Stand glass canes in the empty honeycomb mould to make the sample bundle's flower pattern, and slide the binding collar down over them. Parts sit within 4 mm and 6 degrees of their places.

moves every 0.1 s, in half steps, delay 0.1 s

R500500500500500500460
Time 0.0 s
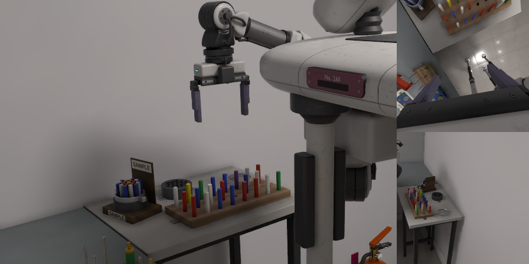C515 R508575549500600501592500540110e579555590

R497518524500498500460
R493546560500496500460
R491566585500494500460
R489570591500492500460e524560527
R489570591500492500460e537536512
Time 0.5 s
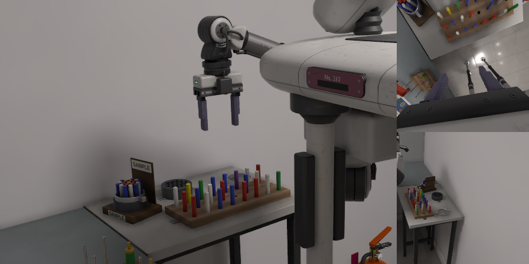C515 R506585562500600500590500543065e581563595

R489570591500492500470e538524504
R491572591500492500500e536516500
R489572591500492502500e524526505
R489572591502494502500e515538511
R489574589502492500500e507542514
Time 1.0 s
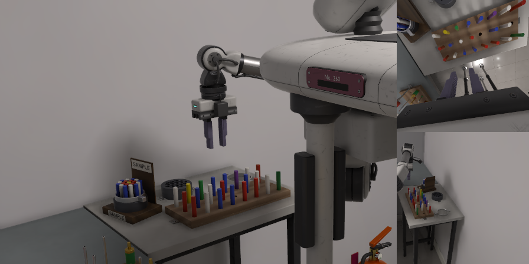C515 R503603586500600499587500549028e589571597

R489576589500492500500e506516504
R489576587500492502500e504516504
R491578583502494502500
R490584577502494500500
R493566556502494500500
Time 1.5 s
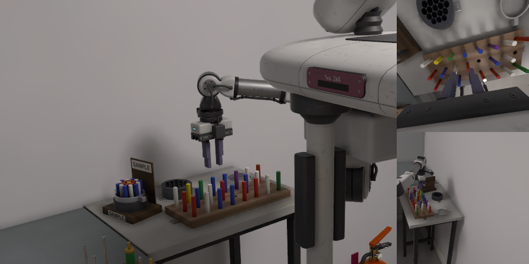C515 R501624608500600499584500555028e590579600

R496530526
R498504504
hold
hold
R498510502
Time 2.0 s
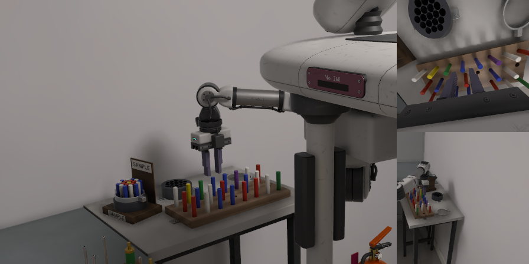C515 R500630614500600500582500557028e589584601

R496526502500500500472
R496528502
hold
R500502500
hold
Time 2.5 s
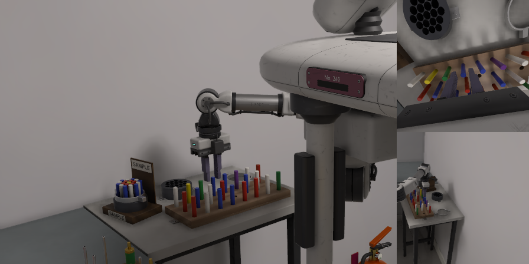C515 R499634614500600500582500557027e589586601

hold
hold
R500472500
R500430502
R483412517
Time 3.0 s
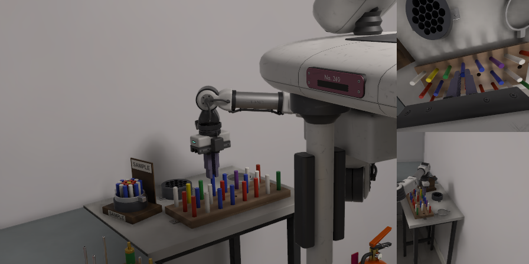C515 R499630614500600500582500557011e589585601

R458426542
R436452564
R426472574
R422482577
R420488579
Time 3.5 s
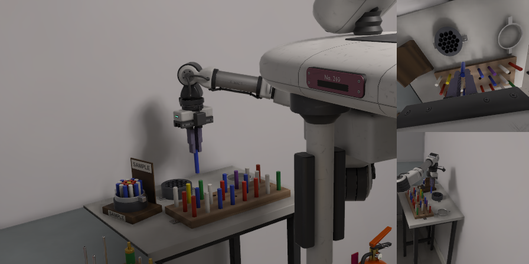C515 R486615627500600499582500557011e573578601

R426494574
R436500566
R457502545
R481502521
R496502506
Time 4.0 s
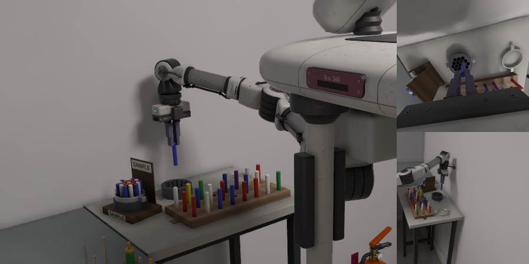C515 R470614642500600499582500557011e546578598

hold
R500502500
hold
hold
R500500496
R498508494
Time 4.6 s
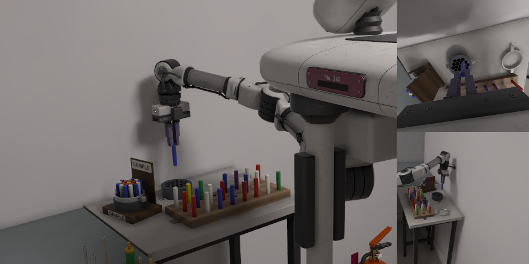C515 R470614643500600500582500557011e546578598

R498544496
R500574500
R500570502
R500548500
R500542498
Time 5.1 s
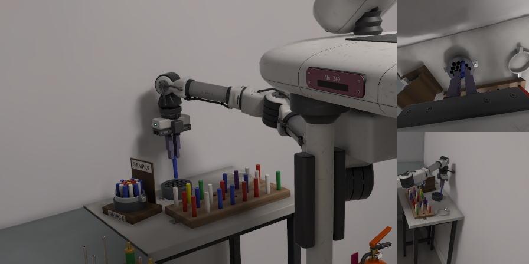C515 R470626642500600500582500557011e548584600

R500544500500500500517
R500530500
R500510500
hold
hold
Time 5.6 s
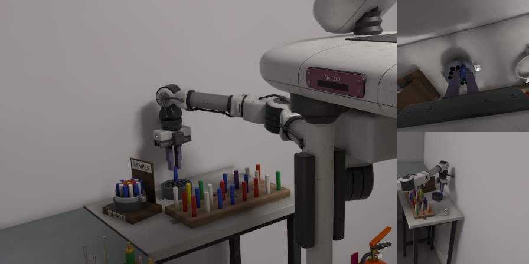C515 R470634642500600500582500557022e550588601

hold
hold
hold
hold
hold
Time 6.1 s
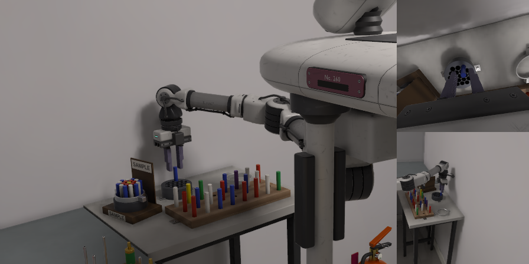C515 R470634642500600500582500557028e550588601

hold
hold
hold
R499458490
R501418478
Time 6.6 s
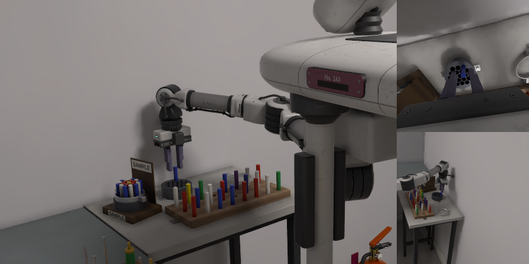C515 R470634642500600500582500557028e550588601

R502402458
R504418438
R505442420
R507464405
R508488397
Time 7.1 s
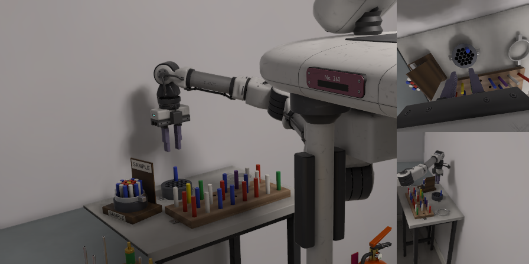C515 R470614629500600500582500557028e554577600

R508508397
R506534401
R505552410
R506574426
R503584444
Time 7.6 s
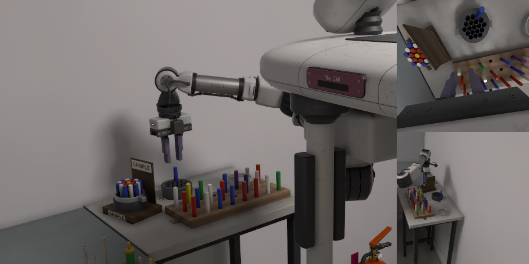C515 R472616606500600501582499557028e562577601

R502576466
R501556484
R500530496
hold
hold
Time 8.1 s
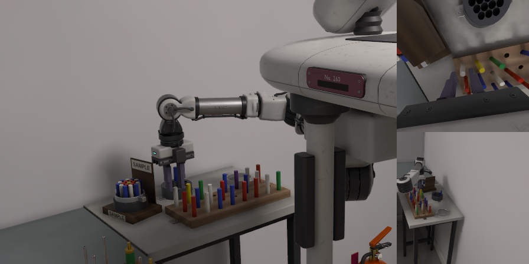C515 R473634596500600500582500557028e563584603

hold
R500498502
R500496502500500500472
hold
hold
hold
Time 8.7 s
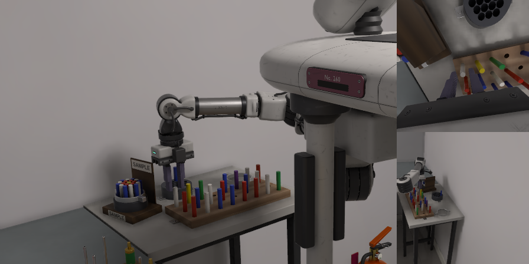C515 R473634596500600500582500557028e563584603

hold
hold
hold
hold
R500492500
R500456500
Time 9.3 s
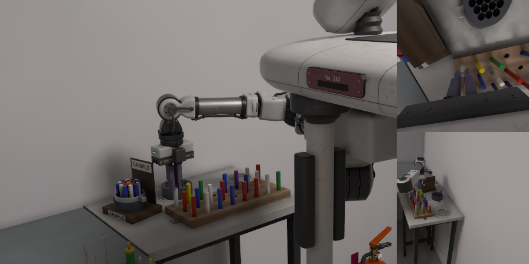C515 R473634596500600500582500557010e563584603

R498418506
R494416536
R490436573
R488462597
R486476607
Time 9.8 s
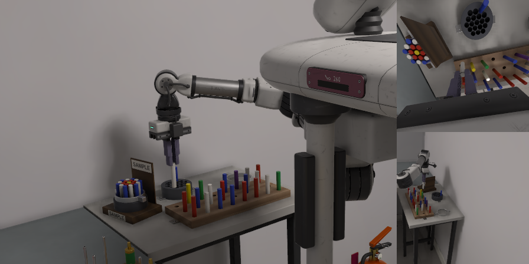C515 R472617606500600500582500557010e561577601

R486484611
R484488611
R484496611
R486500605
R492502567
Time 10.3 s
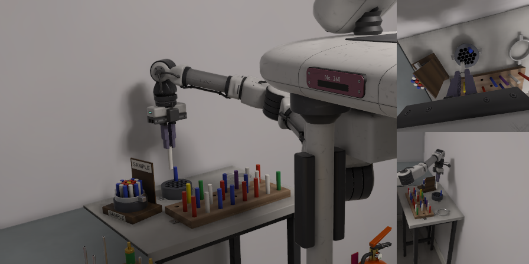C515 R468613634500600499582501557010e549577599

R498502526
hold
hold
R500542502
R500580502
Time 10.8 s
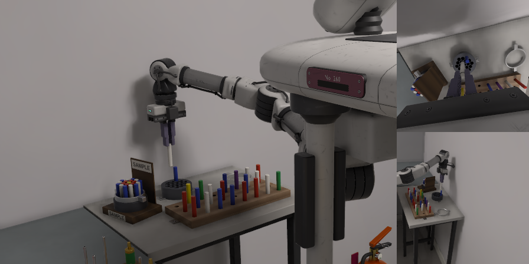C515 R467613640500600500582500557010e544578597

R502578504
R500548500
R500536498
R500534500500500500518
R500524502
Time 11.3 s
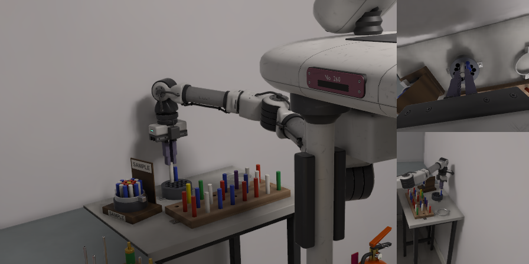C515 R467630640500600500582500557010e547585600

hold
hold
hold
hold
hold
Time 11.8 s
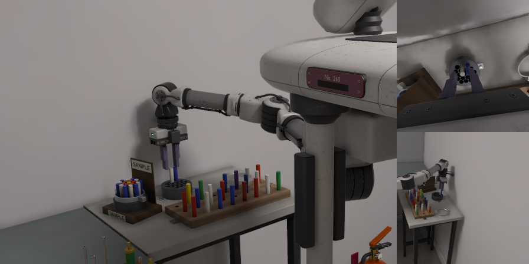C515 R467632641500600500582500557028e547587600

hold
R500500500
hold
hold
hold
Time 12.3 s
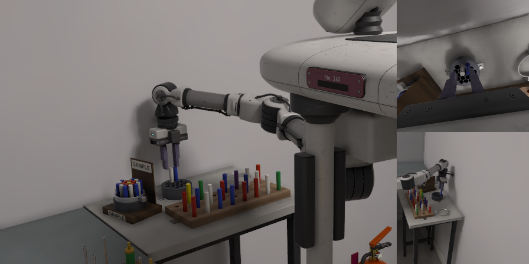C515 R467631641500600500582500557028e547587601

R523470489
R547442475
R568436466
R578452459
R586470457
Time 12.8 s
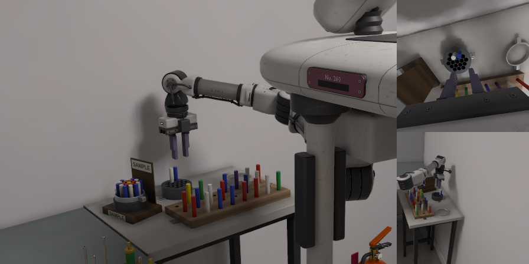C515 R477621635500600500582500557028e557582602

R588480455
R590496455
R588512457
R580536459
R568558466
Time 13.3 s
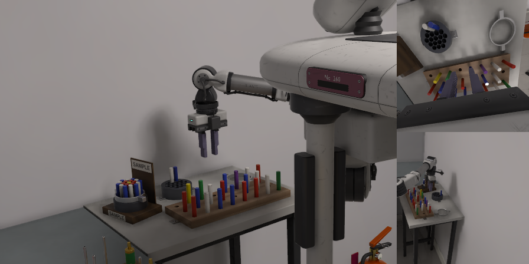C515 R500620624500600501582500557028e584580601

R545568477
R523566489
R508542496
R502516498
hold
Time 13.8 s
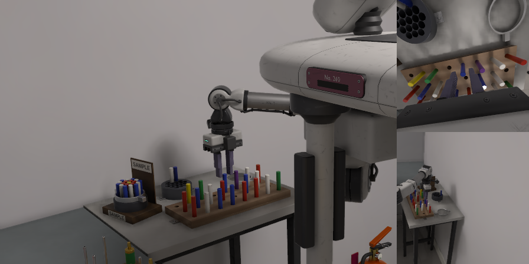C515 R508634620500600500582500557028e596587600

hold
R500500500500500500472
hold
hold
hold
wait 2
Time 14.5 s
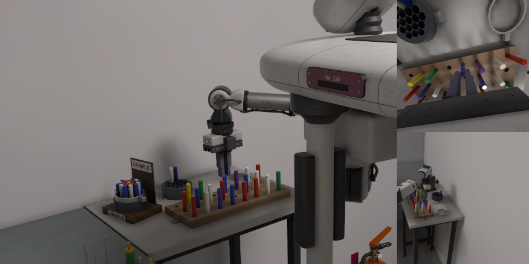C515 R508634620500600500582500557011e596587600

R500492500
R500454502
R494418502
R469416512
R437440524
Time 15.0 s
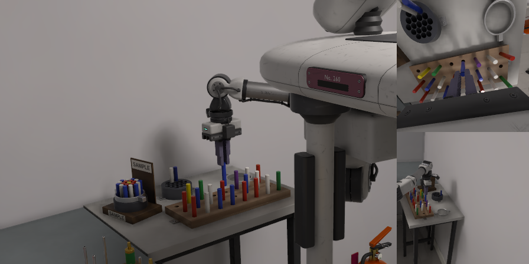C515 R508623620500600500582500557010e595583599

R416464535
R410478537
R408484537
R406488538
R404492540
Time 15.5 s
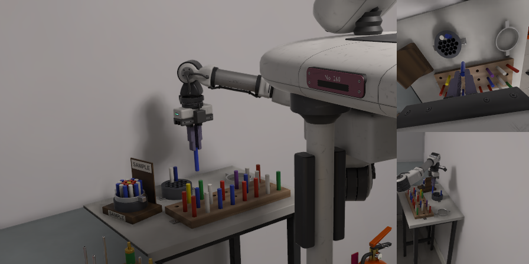C515 R485614629500600499582500557010e571578601

R406494540
R416498535
R432502528
R461504516
R486502507
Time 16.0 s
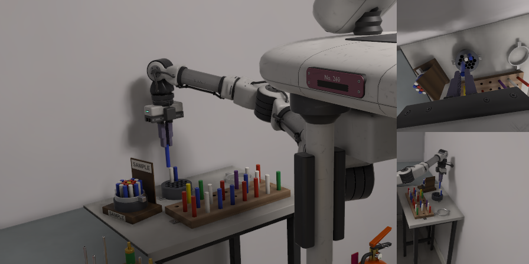C515 R465613637500600499582500557010e543578597

hold
hold
R500542502
R500580502
R502580502
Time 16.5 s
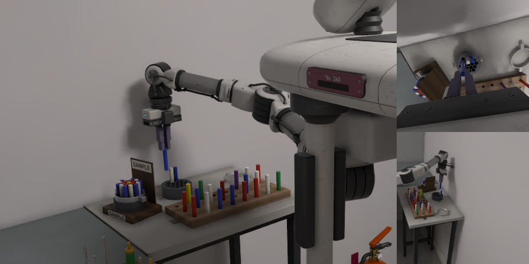C515 R464618638500600500582500557010e542579597

R500550500
R500534498
R500534500500500500518
R500524500
hold
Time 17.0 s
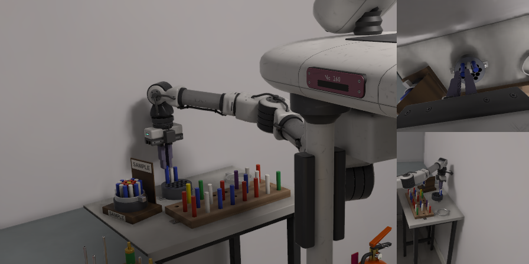C515 R464630638500600500582500557010e545586600

R500500500
hold
hold
hold
hold
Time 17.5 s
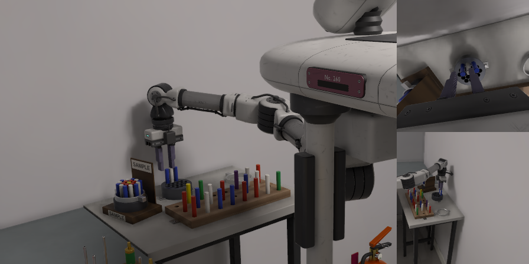C515 R464632638500600500582500557028e545587600

R526490468
R552480435
R569482420
R571492416
R571500416
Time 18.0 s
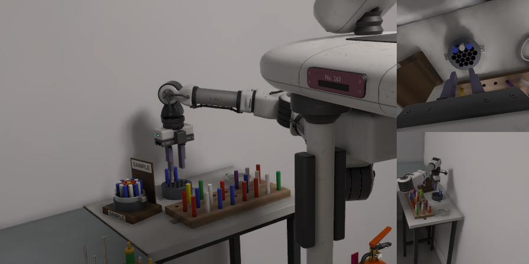C515 R474629625500600501582500557028e559584602

R571504416
R571508416
R569512416
R560518426
R549522443
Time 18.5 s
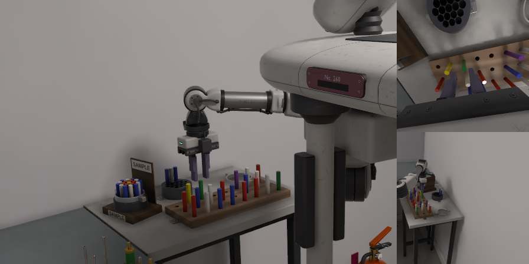C515 R492631604500600501582500557028e581584602

R528516468
R509506487
R500502498
hold
hold
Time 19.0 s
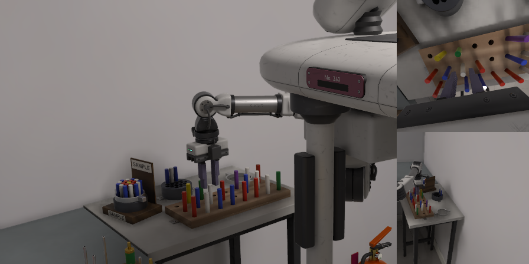C515 R497634598500600500582500557028e587585601

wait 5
R500500500500500500472
hold
hold
hold
hold
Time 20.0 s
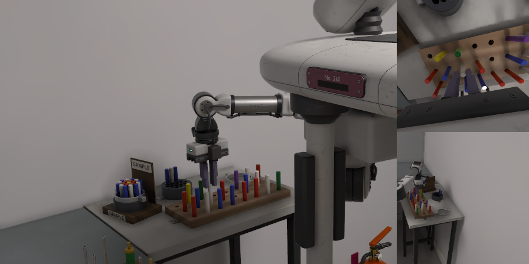C515 R497634598500600500582500557012e587585602

hold
R500476500
R500434500
R495404510
R484402529
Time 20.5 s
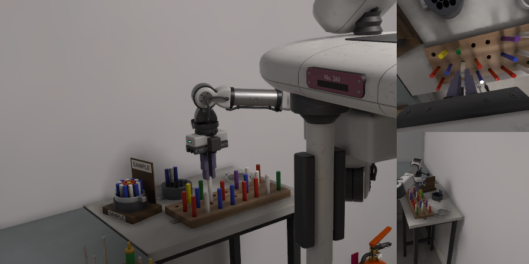C515 R497625599500600500582500557010e587582601

R469420556500500500500
R456448579
R449472591
R448488597
R446500599
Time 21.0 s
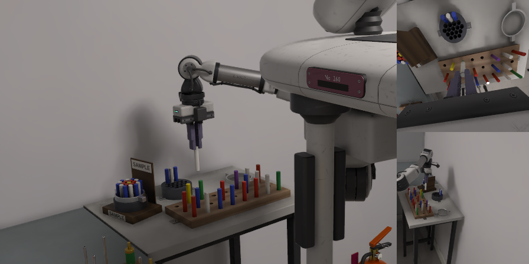C515 R487610616500600499582500557010e575575600

R446508599
R449518591
R458524579
R471522556
R486514527
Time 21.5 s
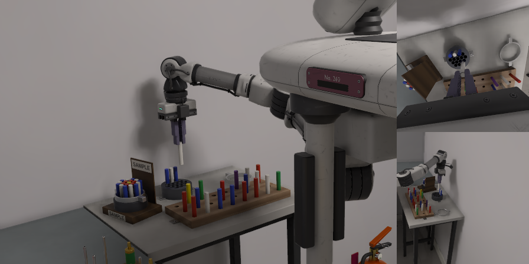C515 R475612638500600499582501557010e554577600

R496506508
hold
hold
R500542500
R500578500
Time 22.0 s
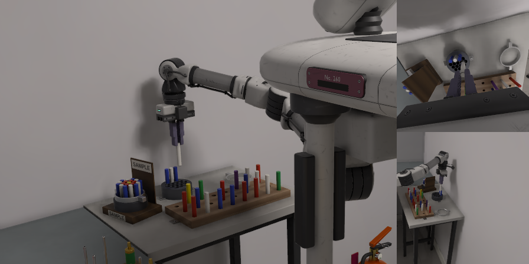C515 R474614640500600500582500557010e551578599

R500576500
R500548500
R500536500
R500536500500500500518
R500524500
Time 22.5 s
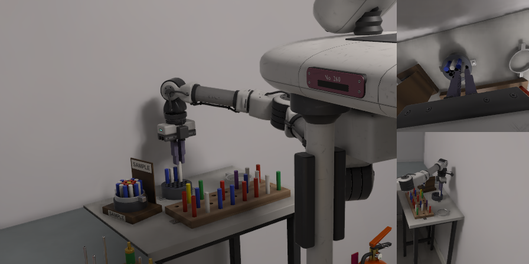C515 R474630641500600500582500557010e554586602

R500508500
hold
hold
hold
hold
